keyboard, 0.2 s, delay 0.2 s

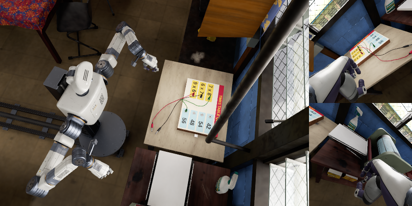R -241 1390 190, 0 100 0, 89 0 -46, 6, tips 17 32 107, 18 63 108, 6 43 74, -10 40 66, -21 39 60. L 13 1390 843, 0 100 0, -96 0 27, 7, tips 17 -31 106, 18 -63 108, 6 -43 74, -10 -41 66, -22 -39 60. Base. Camera 1682, 3 92 40, 100 -3 0

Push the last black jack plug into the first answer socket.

L> d4 f14 s18 k1 e1 j1
